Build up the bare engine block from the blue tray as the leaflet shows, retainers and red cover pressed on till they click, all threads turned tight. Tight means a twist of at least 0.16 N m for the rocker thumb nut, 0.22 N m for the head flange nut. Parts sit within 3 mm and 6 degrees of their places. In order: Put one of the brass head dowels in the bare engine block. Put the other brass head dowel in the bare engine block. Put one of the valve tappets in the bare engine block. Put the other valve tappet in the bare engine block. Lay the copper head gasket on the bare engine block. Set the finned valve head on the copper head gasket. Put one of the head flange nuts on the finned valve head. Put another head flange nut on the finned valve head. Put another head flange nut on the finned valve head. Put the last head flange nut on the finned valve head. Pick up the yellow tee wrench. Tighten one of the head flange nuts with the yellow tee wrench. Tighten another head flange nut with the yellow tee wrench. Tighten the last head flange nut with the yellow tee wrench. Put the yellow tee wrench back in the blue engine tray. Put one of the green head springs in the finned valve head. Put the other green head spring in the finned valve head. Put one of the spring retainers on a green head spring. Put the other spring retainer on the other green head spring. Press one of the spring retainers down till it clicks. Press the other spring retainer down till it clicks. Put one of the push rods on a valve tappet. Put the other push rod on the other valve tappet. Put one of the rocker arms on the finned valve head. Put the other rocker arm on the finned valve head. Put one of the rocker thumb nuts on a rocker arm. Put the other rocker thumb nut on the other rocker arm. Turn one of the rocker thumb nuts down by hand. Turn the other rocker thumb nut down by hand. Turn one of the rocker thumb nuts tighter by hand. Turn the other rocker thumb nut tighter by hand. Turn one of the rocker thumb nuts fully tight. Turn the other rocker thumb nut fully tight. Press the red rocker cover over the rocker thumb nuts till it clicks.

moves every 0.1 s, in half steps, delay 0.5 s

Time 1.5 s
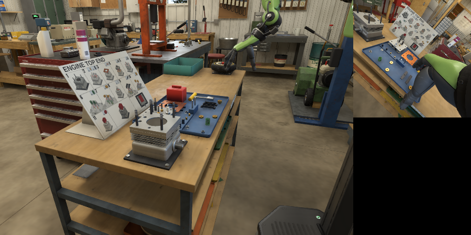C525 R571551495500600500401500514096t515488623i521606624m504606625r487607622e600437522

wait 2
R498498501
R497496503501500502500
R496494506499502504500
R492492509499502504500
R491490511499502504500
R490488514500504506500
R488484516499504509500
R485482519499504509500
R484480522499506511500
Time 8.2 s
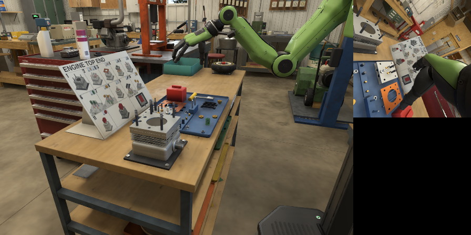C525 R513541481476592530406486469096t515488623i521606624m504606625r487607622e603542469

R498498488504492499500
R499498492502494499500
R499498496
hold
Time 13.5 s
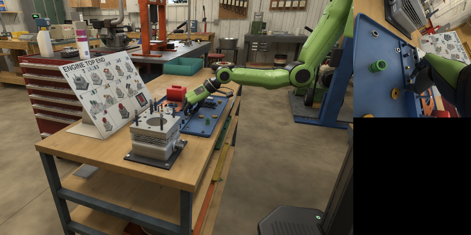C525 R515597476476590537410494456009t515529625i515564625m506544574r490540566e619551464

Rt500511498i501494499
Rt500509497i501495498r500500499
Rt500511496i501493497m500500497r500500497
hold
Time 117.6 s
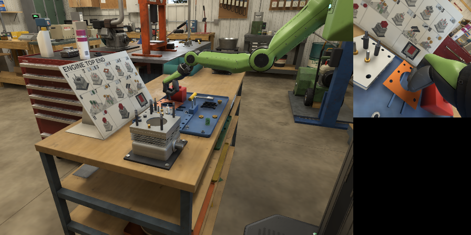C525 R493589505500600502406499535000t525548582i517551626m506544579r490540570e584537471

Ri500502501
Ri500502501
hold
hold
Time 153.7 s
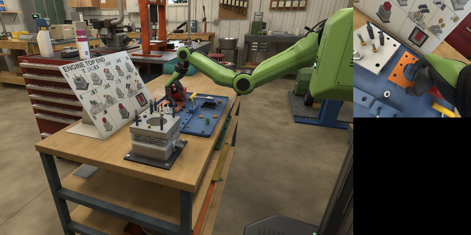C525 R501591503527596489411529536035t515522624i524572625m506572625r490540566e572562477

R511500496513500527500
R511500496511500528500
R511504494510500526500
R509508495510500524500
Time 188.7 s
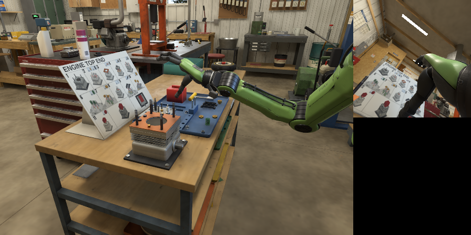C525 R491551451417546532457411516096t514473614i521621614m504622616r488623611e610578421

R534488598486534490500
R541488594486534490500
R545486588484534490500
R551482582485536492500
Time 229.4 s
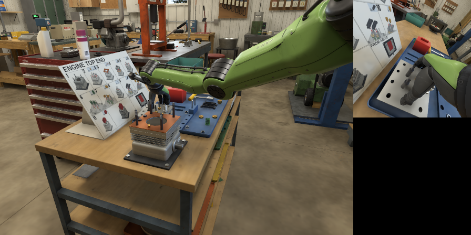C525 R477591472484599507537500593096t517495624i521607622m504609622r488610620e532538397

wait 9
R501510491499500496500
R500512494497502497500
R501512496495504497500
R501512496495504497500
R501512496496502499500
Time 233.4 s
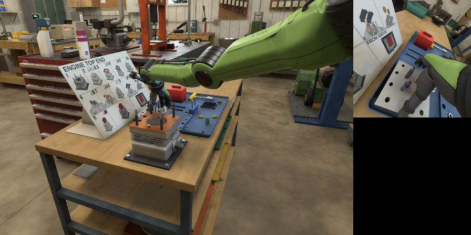C525 R477594473483599497539510591096t515472614i521619616m504620617r487621613e525530397

hold
hold
R501498502502500499500
R501496502506500500500
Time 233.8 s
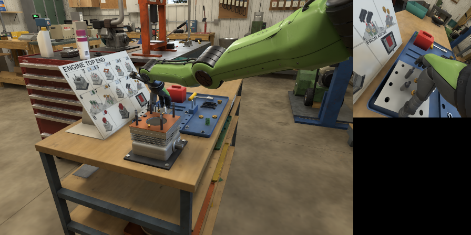C525 R477594473483599497539510591096t514474615i521619616m504620617r487621613e525530397

R501496502508500499500
R500496500509500501500
R500498500509500501500
R501498497509498501500
R501498496508498499500
R500496494509498501500
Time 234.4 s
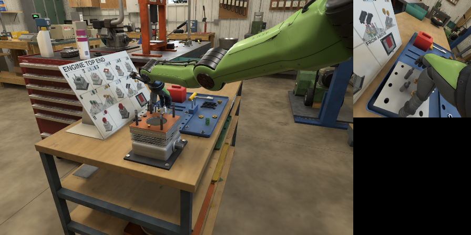C525 R477593473484599500539506592096t514474615i521619616m504620617r487621613e527533397

R500492494
R499488496504500501500
R497478497
R496474499
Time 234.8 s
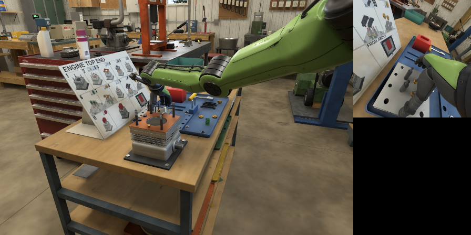C525 R477593473483598506539501592096t514474615i521619616m504620617r487621613e530536397

R489474504500498500500
R482478504499496503500
R477480505497494505500
R477484505497494505500
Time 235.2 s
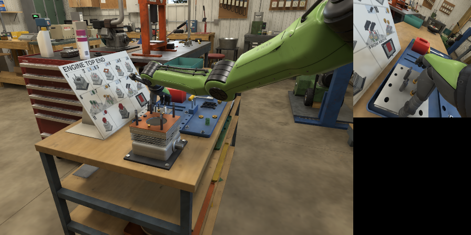C525 R477591473483598510538497592096t514474615i521619616m504620617r487621613e534540397

R486490502
R496496499
hold
hold
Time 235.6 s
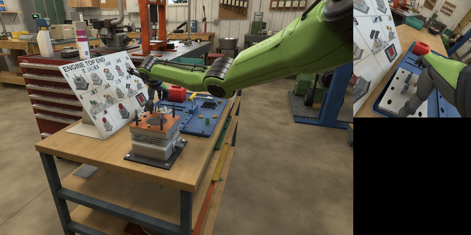C525 R474586473481598509537498593096t514474615i521619616m504620617r487621613e533538398

R500500500t501502502i500496503m500496503r500496503
Rt501511508i500488508m500488508r500488508
Ri500488507m500488507
Rt500509504i500486506m500487505r500488505
Rt500510504i500487503m500488502r500487502
Rt500513503m500489501r500489501
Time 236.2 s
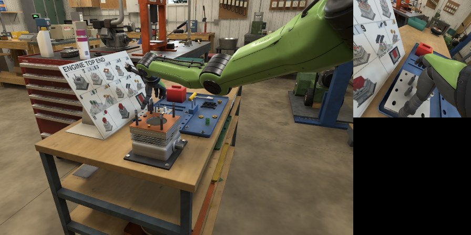C525 R472584474479598508534500594096t514474615i521619616m504620617r487621613e530535398

Ri500490500m500488500r500487500
Rt500507500i500490500m500489500r500489500
Rt500510500i500495500m500495500r500495500
Rt500504500m500499500r500497500
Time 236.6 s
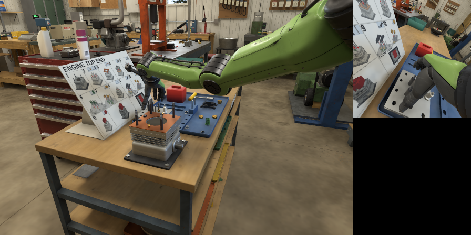C525 R472584474479598508534500594096t515485622i521606624m504607624r488608621e530535398

Rt500510501i500492500m500496500r500498500
Rt500502500i500497500m500498500
Rt500509500i500495500m500497500
Rt501523497i499489499m500493499
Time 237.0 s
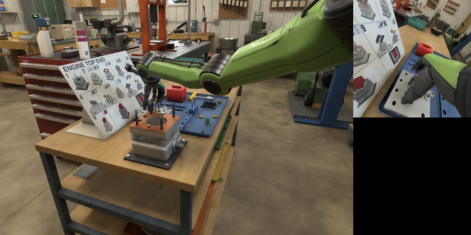C525 R472584474479598508534500594078t515498625i521591625m504591625r488591621e530535398

Rt500500499i499500500m500499500
Rt499494499i500506500m500502500
Rt498489499
Rt499494500m500502500
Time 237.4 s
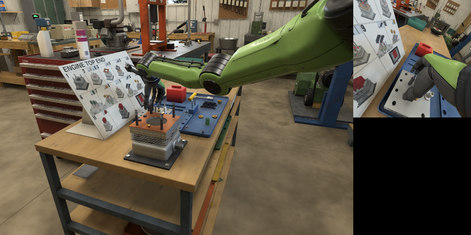C525 R472584474479598508534500594064t515507625i521585625m504587625r488588621e530535398

Rt500499500
hold
hold
hold
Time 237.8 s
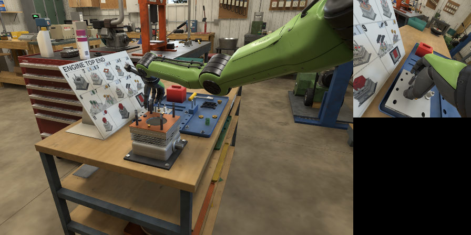C525 R472584473479598508534500594059t516510624i520584625m504585625r488588621e530535397

hold
hold
hold
hold
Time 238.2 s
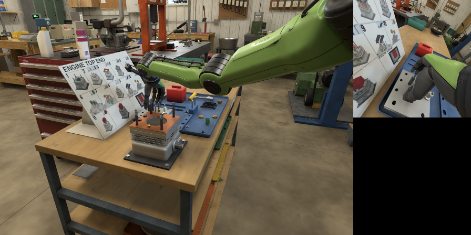C525 R472584474479598508534500594066t515506624i521587625m504587625r488588621e530535398

R499502498499496498500
R499504496499494496500
R498506494499494496500
R498508492
R499510490499498498500
R498512488
R499510490
hold
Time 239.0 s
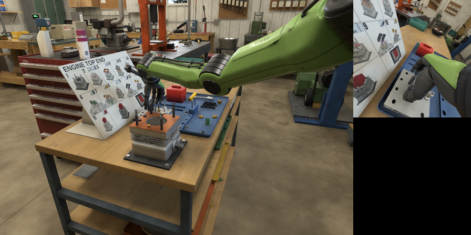C525 R472585473481598507532500595066t515506624i521587625m504587625r488588621e530535397

hold
hold
Rt500510500i500491500m500492500r500491500
Rt500514500i500487500m500488500r500488500
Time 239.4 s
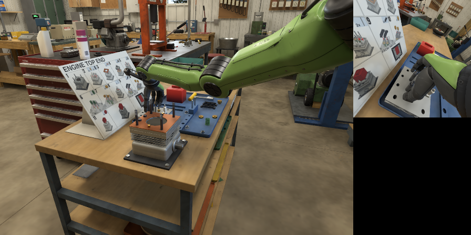C525 R471587471482598506531499595066t515506624i521587625m504587625r488588621e530537397

Rt500513500i500488500m500488500r500488500
Rt500510500i500488500m500488500r500488500
Rt500509500i500501500m500499500r500493500
Rt500504499i500497499m500499499r500497500
Rt502519495i499489497m500495498r500497499
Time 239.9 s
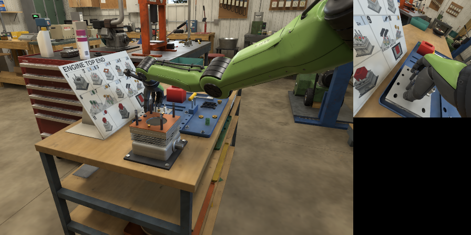C525 R471587471482598506531499595051t515514624i521579625m504580625r488580621e530537396

Rt503532489i499480494m500489496r500495499
Rt503534488i499479494m501488496r500494499
Rt504535487i499481495m501484496
Rt505534487i499488497m502481495r500495499
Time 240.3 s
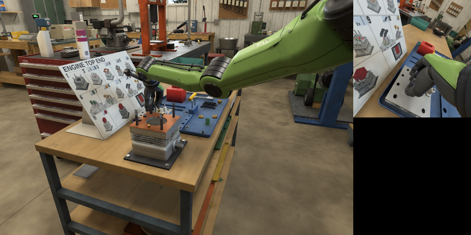C525 R471587471482598506531499595039t515520625i521574626m504575626r488571622e531537397

Rt505535487m502479495
Rt505535486i499492499m503477494r500495499
hold
hold
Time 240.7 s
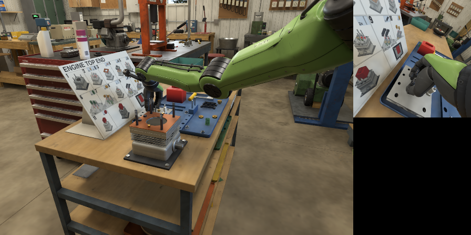C525 R471587471482598506530499595030t514525623i522563623m502576625r488568621e530537396

Rt503532487i498493497m502482495
Rt503529490i498494498m502483496r499497499
Rt503526491i498496499m503484496r499498500
Rt502525492i498497500m503482495
Rt502523493i498497499m503484496
R503500501501502502500m503485496
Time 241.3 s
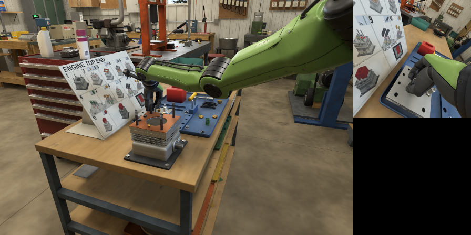C525 R471587471483598506530499595028t515525624i523561624m502576626r488566621e530537396

Rt502522493
Rt502524492m503480494
Rt501512497i499498500m502490498r500499500
Rt500500501i500500501m500499500r500501500
Rt500499500i500501500m500501500r500502500
Rt500498500i500503500m500503500r500503500
Rt500497500i500504500m500504500r500504500
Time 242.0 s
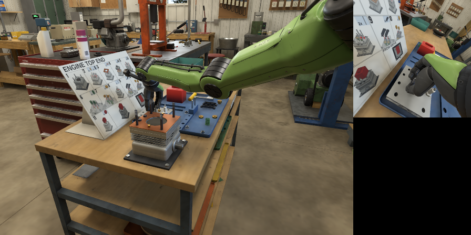C525 R471587471482598507530499595031t515524624i522563625m502577626r488566622e531537397

Rt500491499i500512500m501507499r500509500
Rt500484500i500523500m501513499r500518500
Rt500484500i499528499m501513499r500525499
Ri498517500m501506500r500515500
Ri499503500m501499500r499505500
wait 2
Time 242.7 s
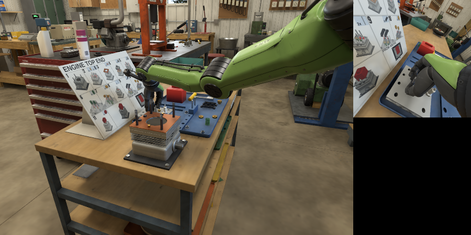C525 R471587471482598507531499595046t515517624i523573625m502584626r488574622e531537397

Rr500499500
hold
hold
hold
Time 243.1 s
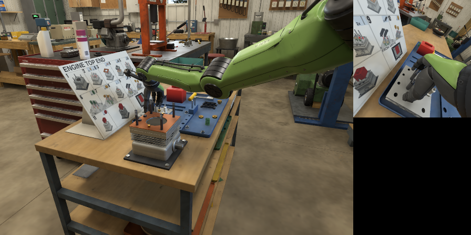C525 R471587471482598507531499595074t515504624i521594625m503592625r488592622e531537397

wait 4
R500486500500502500500
R503472501501506502500
R503462503500506500500
R503460503500504500500
R503460503502502499500
R503466501
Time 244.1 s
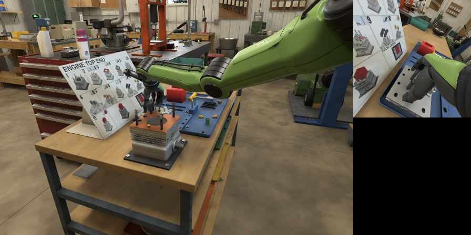C525 R471587471482598507531499595073t515503624i521591625m504591625r487591622e531537397

R503480501499500498500
hold
hold
R499500498
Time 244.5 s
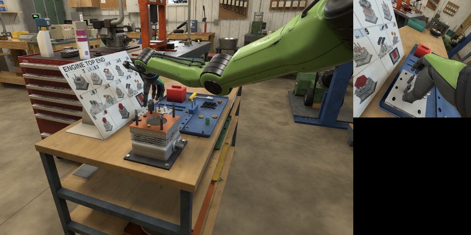C525 R472579472482598508534499594073t515503624i521591625m504591625r487591622e531536398

hold
Rt500498501i499502501m500494499r500499500
Rt500494501i497507501m500477491r500484497
Rt500489500i495511500m501458470r501462482
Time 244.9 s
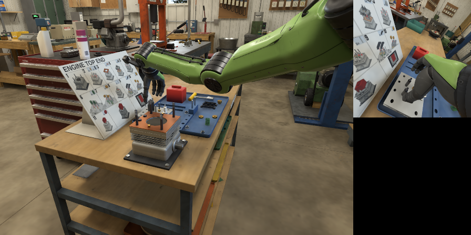C525 R472576472483598508534498594073t515503624i521591625m504591625r487591622e531534399

Rt500488498i495511498m502463456r502454459
Rt500491498m501480465r503470450
Rm501495484
Rm501498493r501499486
Rm500500495r500500497
Rt500504501i500496501
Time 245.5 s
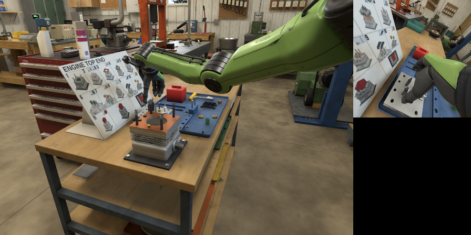C525 R472576472483598508534498594070t515496625i518599626m505563613r487570616e531534399

Rt500512502i500489502
Rt500512501i500488501
Rt500513500i500487500
Rt500510500i500490500
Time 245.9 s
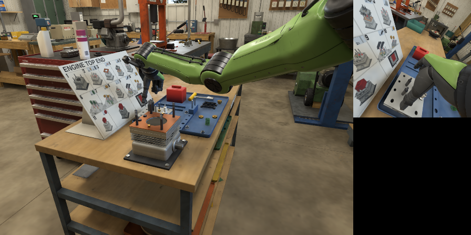C525 R472576472483598508534498594072t515487623i515606624m506543577r490540567e531534399

Rt500510500i500489500m500500499r500500499
Rt500504500i500498500m501500500
Rt501512499i501489499m501500499r500500499
Rt500499500i500503500m500500501r500500501
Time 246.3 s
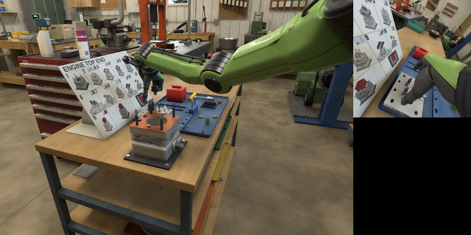C525 R472576472483598508534498594056t515498625i515595626m506544574r490540567e531534399

Rr500500501
hold
R500506500
R500512500
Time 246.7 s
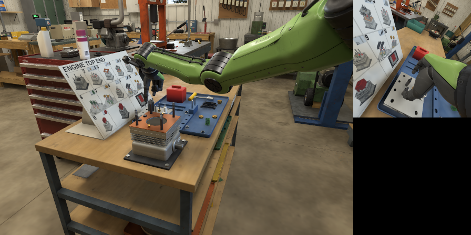C525 R472576472483598508534498594039t515509625i515583625m506544574r490540566e531534399

R500516500
R500516500
R500516500500500500500
R500516500
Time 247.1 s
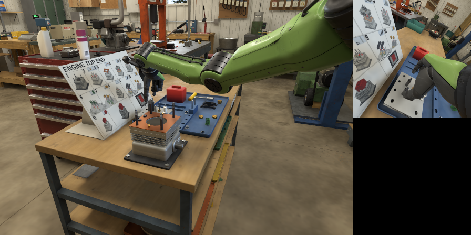C525 R472576472483598508534498594041t515509625i515585625m506544575r490540566e531534399

R500516500501500502500
R500514500
R500508500
R498502501500498500500
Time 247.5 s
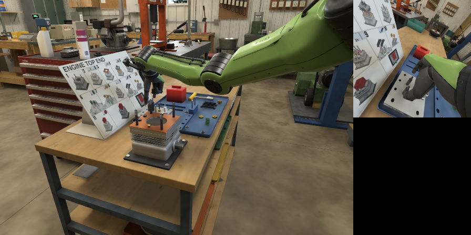C525 R472579472483598508534499594041t515509625i515585625m506544575r490540566e531535398

hold
R500500500500500500500
hold
hold
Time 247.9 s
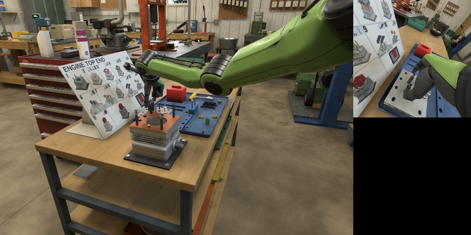C525 R472582472482598508534499594041t515509625i515585625m506544575r490540566e531536398

hold
R501502497501502502500t500504500i500496500r500500499
R501504497501504502500t501517499i501483499m500500498r500500498
R501508497501504502500t500505500i500496500m500500499r500500499
R503512497t500498500i500502500r500500501
R503514497500502500500t499494500i499506500m500500501r500500501
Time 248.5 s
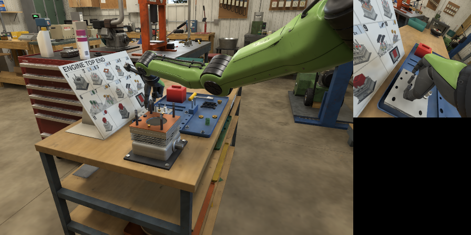C525 R472583472482598508534499594041t515509625i515585625m506544575r490540566e531536398

R502512499t500496500
R500508500t500499500i500501500
R500504500500500500500
hold
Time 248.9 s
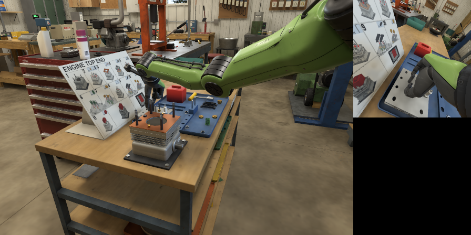C525 R472584472481598508536499593029t515517624i515577625m506544573r490540565e531537397

hold
R497498499
hold
hold
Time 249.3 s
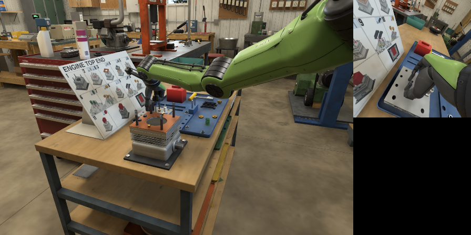C525 R473586472480598508536499593036t515512624i515582625m506544574r490540566e532537397

R500500500
hold
hold
R500500500
hold
hold
R500500500
hold
hold
R498500501500500500500
hold
hold
R500500500500500500500
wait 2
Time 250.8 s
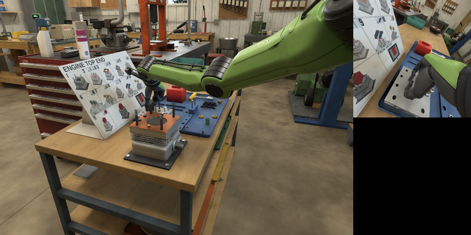C525 R473586472480598508536500593035t515512624i515582625m506544574r490540566e531537397

Rt500504500i500496500
Rt500512500i500488500
Rt500512500i500488500
Rt500503500i500497500
Rt501516496i502485496m500500498r500500498
Rt503529491i504472491m500500497r500500497
Rt503536488i504466488m500500497r500500497
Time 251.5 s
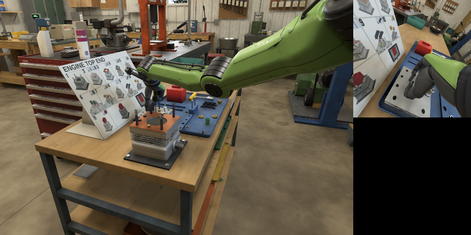C525 R472586472480598508536500593032t515514625i515579625m506544574r490540566e531537397

R499498498m500500497r500500497
Rt504537487i506465487m500500497r500500497
Rm500500497r500500497
Rt504537487m500500497r500500497
hold
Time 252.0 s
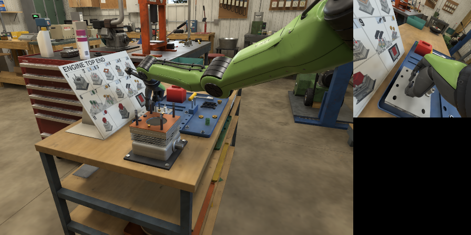C525 R472586472480598508536500593025t515519624i516574625m506544572r490540564e531537397

Rm500500497r500501497
hold
Rm500500497
Rm500501498r500501499
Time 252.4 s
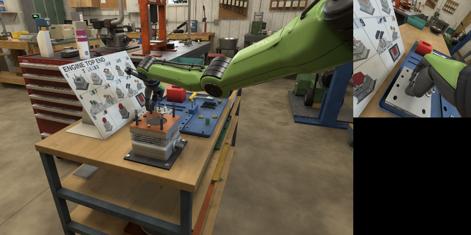C525 R472586472480598508536500593024t515520624i514574625m506544568r490540560e531537397

hold
hold
R502494499
R502488499
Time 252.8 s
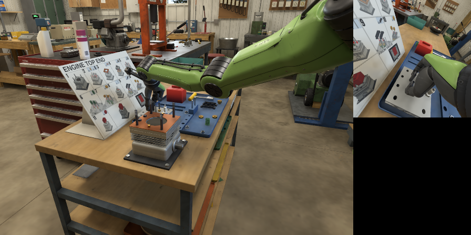C525 R472586472480598508536500593024t515520624i514574625m506544565r490541557e531537397

R500484500
R500480500
R499478498
R499480498
R499484498500500500500
R502484499
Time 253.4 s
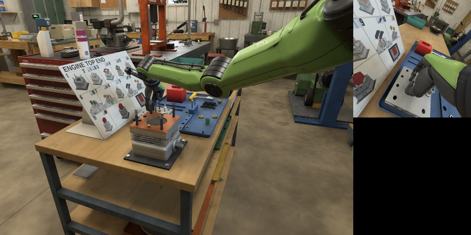C525 R472586472480598508536500593024t515520624i515574625m506545563r490542556e531537397

hold
hold
hold
hold
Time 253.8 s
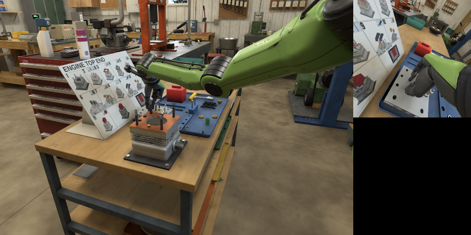C525 R472584472480598508536500593024t514520624i515574625m506545563r490542556e531537397

hold
R501490496
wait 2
R501492497500500500500
hold
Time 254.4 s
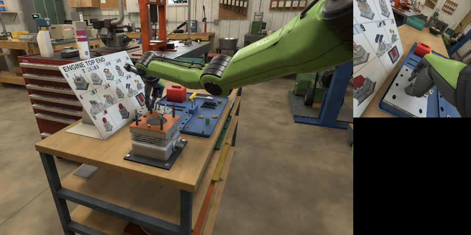C525 R472583472481598508536500593024t514520624i515573625m506545563r490542556e531536398

hold
R501486497
R501482497
R501478497
R503480497500502500500
hold
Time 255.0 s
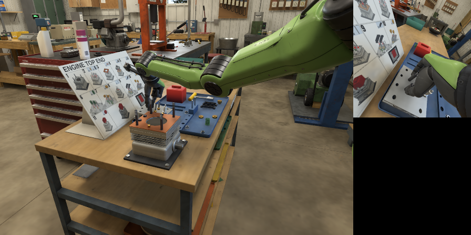C525 R472583472481598508536500593024t514520624i515573625m506545563r490542556e531536397

hold
R501490497
hold
hold
